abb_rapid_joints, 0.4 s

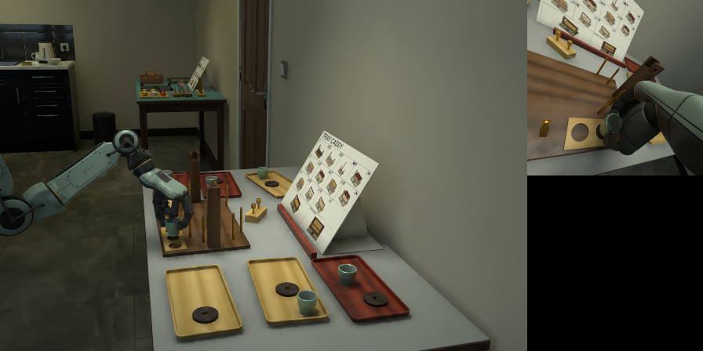R joints 0 7 113 -28 -94 41, 578 -83 73, 0 -1 -100, 65 -76 0, 36, tips 20 28 148, 31 84 150, 8 83 150, -14 51 68. Torso joints 645. Base. Camera 20 -1316 648, 55 78 -31, 82 -57 2
MoveAbsJ [0.1,7.5,113.1,-27.7,-94.0,40.9], vmax, fine, tool0;
g_MoveTo 36.2;
Set_thumb [19.6,27.9,148.4];
Set_index [30.8,83.9,149.7];
Set_middle [8.0,82.6,149.7];
Set_ring [-13.5,51.4,67.6];
Set_torso [645.0];
Set_base [0.0,0.0,0.0];

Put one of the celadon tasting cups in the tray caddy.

MoveAbsJ [0.2,7.2,112.9,-27.2,-93.5,41.2], vmax, fine, tool0;
g_MoveTo 21.3;
Set_thumb [20.8,42.7,145.4];
Set_index [29.8,76.6,148.8];
Set_middle [7.8,75.2,147.6];
Set_ring [-13.5,50.6,68.1];
